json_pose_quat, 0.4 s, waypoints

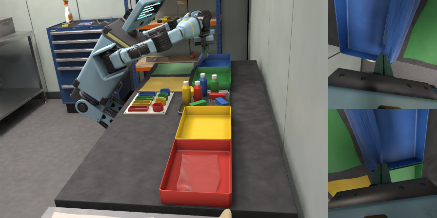R 633 -85 106, 5 0 -100, 100 -3 5, 3. L 637 119 104, 5 1 -100, -100 3 -5, 2. Base. Camera 711 -2056 618, -17 90 -39, 99 15 -8
{"right": {"position": [0.633, -0.085, 0.106], "rotation": [0.021, 0.717, 0.697, 0.018], "gripper": 0.003}, "left": {"position": [0.637, 0.119, 0.104], "rotation": [0.020, -0.698, 0.716, -0.014], "gripper": 0.002}, "base": [0.000, 0.000, 0.000]}

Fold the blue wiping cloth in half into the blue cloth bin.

{"right": {"position": [0.663, -0.087, 0.088], "rotation": [0.038, 0.716, 0.696, 0.033], "gripper": 0.002}, "left": {"position": [0.667, 0.118, 0.085], "rotation": [0.035, -0.698, 0.715, -0.027], "gripper": 0.003}}
